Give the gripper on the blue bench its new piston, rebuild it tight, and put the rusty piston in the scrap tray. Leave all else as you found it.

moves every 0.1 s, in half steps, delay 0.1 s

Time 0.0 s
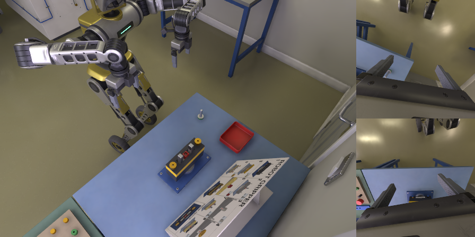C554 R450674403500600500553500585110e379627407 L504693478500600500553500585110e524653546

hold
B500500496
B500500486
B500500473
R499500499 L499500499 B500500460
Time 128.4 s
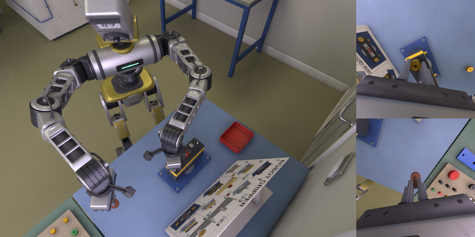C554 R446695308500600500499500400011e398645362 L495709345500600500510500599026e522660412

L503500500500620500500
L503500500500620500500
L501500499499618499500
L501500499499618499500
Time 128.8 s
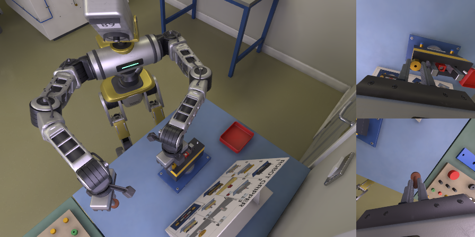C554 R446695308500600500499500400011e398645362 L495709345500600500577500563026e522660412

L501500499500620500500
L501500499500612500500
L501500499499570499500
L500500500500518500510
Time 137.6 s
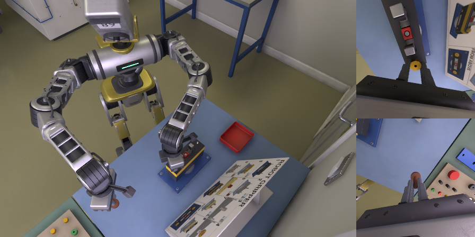C554 R446695308500600500499500400011e398645362 L495710345500600500512500401026e521656413

L500500500500620500500
L500500500500620500500
L500500500500620500500
L500500500500620500500
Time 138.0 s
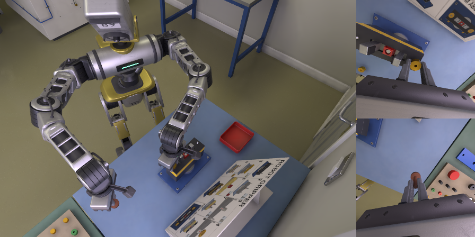C554 R446695308500600500499500400011e398645362 L495710345500600500430500429026e521657413

L500500500500620500500
L500500500500620500500
L500500500500620500500
L500500500500620500500
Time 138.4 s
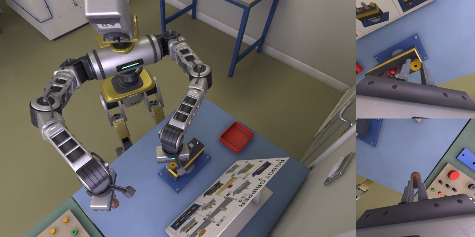C554 R446695308500600500499500400011e398645362 L495710345500600500400500499026e521658412

L500500500500620500500
L500500500500620500500
L500500500500620500500
L500500500500620500500
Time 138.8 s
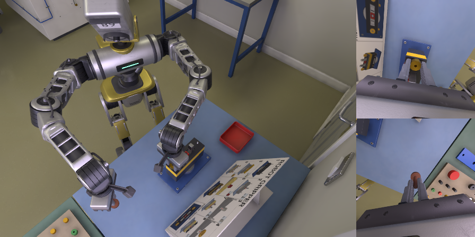C554 R446695308500600500499500400011e398645362 L495710345500600500446500584026e522659412

L500500500500620500500
L500500500500620500500
L500500500500620500500
L500500500500620500500
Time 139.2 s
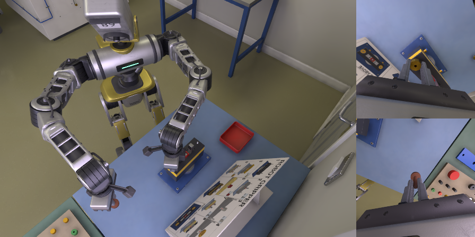C554 R446695308500600500499500400011e398645362 L495710345500600500532500595026e522660412

L500500500500620500500
L500500500500620500500
L500500500500620500500
L500500500500620500500
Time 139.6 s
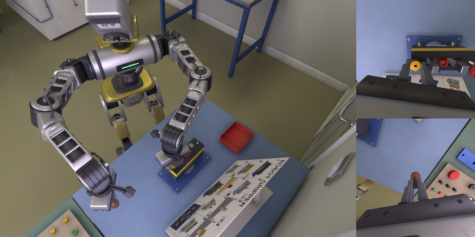C554 R446695308500600500499500400011e398645362 L495710345500600500589500545026e522661412

L500500500500612500500
L500500500500570500500
L500500500500526500500
hold
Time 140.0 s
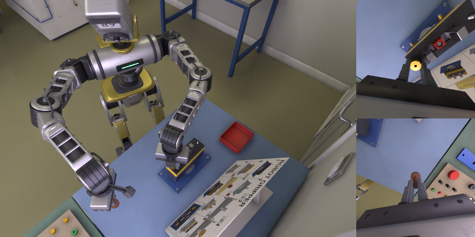C554 R446695308500600500499500400011e398645362 L495710345500600500598500481026e522661412

hold
L500500500500450500510
L500500500500400500509
L500498500500380500500
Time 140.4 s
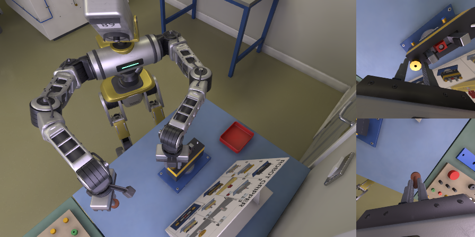C554 R446695308500600500499500400011e398645362 L495710345500600500600500506035e522661412

L500498500500380500500
L500500500500380500500
L500500500500380500500
L500500500500380500500
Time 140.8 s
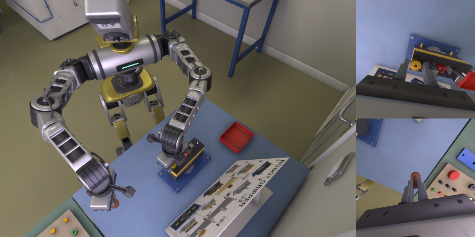C554 R446695308500600500499500400011e398645362 L495710345500600500558500582035e521661412

L500500500500380500500
L500500500500380500500
L500500500499380499500e501492501
L500500500499382499500
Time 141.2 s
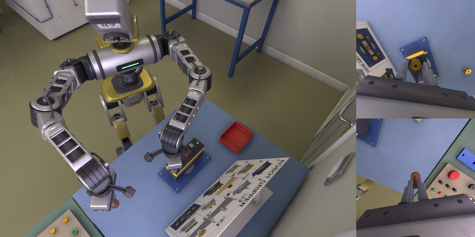C554 R446695308500600500499500400011e398645362 L495710345500600500461500592035e521660412

L501500501500382500500
L501500501499380501500
L500500500499380501500
L499500501500380500500
